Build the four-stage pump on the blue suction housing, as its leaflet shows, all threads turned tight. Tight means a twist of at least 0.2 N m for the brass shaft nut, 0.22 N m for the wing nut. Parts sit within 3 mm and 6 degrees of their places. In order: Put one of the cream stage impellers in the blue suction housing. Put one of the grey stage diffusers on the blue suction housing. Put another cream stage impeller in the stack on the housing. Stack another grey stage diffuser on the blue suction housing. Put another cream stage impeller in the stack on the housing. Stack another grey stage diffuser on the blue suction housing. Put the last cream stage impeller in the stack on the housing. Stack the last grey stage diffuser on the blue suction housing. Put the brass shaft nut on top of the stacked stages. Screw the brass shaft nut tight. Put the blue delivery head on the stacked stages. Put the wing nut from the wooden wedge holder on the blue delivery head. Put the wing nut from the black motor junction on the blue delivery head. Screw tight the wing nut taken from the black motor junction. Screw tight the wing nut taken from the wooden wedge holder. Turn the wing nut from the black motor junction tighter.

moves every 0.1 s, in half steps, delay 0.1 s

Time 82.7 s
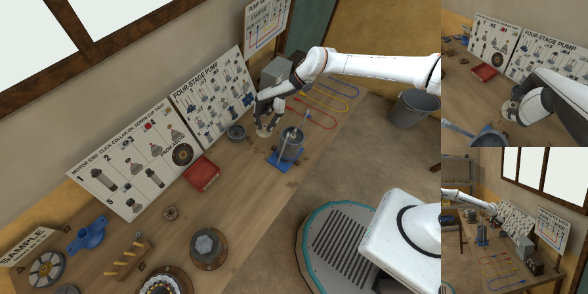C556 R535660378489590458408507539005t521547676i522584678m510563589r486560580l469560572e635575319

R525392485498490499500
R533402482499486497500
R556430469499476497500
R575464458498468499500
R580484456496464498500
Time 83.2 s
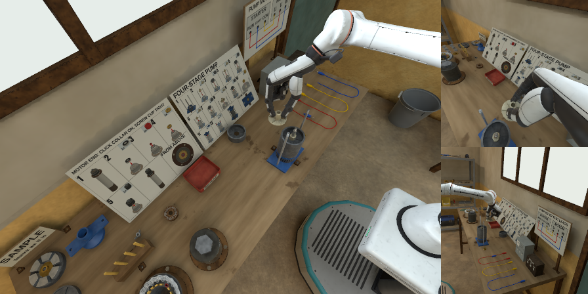C556 R545637373496591458403507525005t521547676i522584678m509564588r486560580l469560572e642570313

R570492460496464498500
R549510470497472496500
R531522481497482496500
R515518492497490496500
hold
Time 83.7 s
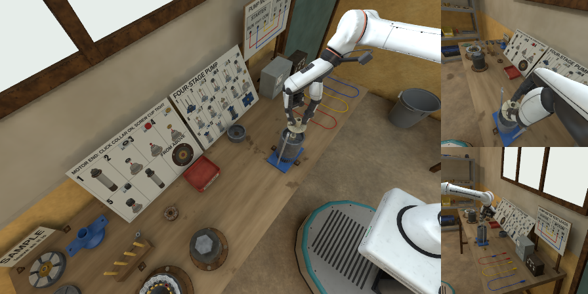C556 R559638365506591458400507502005t521547676i522584678m509564588r486560580l469560572e646568310

R502500501498498499500
hold
hold
R502498496
R500500496500500504500
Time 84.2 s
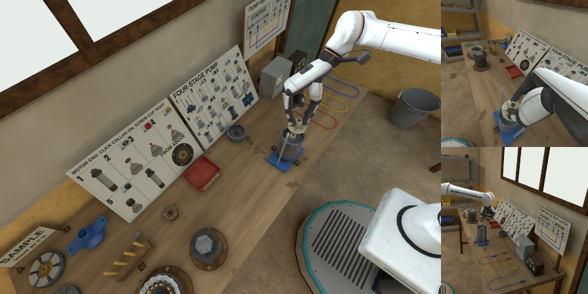C556 R559638365507590457400508501005t521547676i522584678m509564588r486560580l469560572e645569311

R499502493498498508500
R500506496498498508500
R503508499
R503510499
R503510499
